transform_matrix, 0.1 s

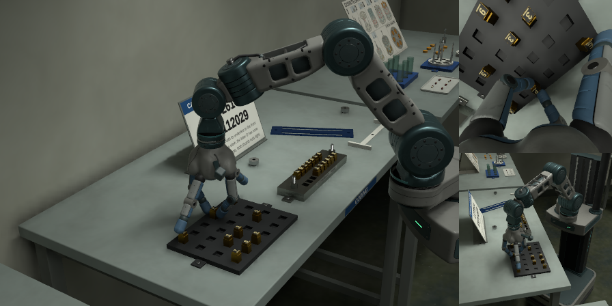R 629 33 933, 0 0 -100, 77 -64 0, 15, tips 0 -16 158, 124 0 138, 0 17 158, -124 0 138. Base. Camera 706 1186 1604, -9 -90 -42, -99 11 -3
matrix: 0.642 0.767 0.001 0.629 0.767 -0.642 0.000 0.033 0.001 0.001 -1.000 0.933; gripper: 0.015; thumb: 0.000 -0.016 0.158; index: 0.124 0.000 0.138; middle: 0.000 0.017 0.158; ring: -0.124 0.000 0.138
base: 0.000 0.000 0.000

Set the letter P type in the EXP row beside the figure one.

matrix: 0.642 0.767 0.002 0.629 0.767 -0.642 0.000 0.033 0.001 0.001 -1.000 0.933; gripper: 0.010; thumb: 0.000 -0.015 0.158; index: 0.124 0.000 0.139; middle: 0.000 0.015 0.158; ring: -0.124 0.000 0.139
